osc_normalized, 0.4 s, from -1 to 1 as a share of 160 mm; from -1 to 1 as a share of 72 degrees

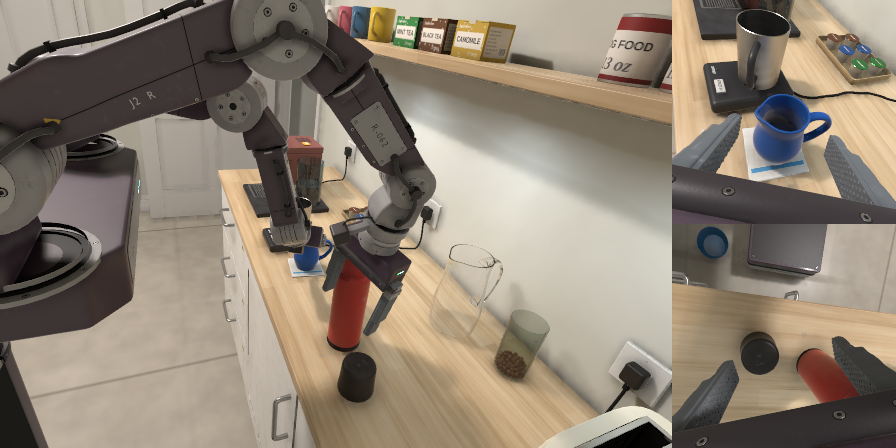R 480 -143 216, -11 18 -98, -35 91 21, 99. L 526 229 128, 41 71 -57, 87 -49 0, 88. Camera 214 -605 647, 38 80 -46, 92 -38 11

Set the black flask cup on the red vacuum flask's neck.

[0.139, -0.027, -0.292, -0.056, -0.078, 0.349, -0.80, 0.000, 0.000, 0.000, 0.000, 0.000, 0.000, -0.61]
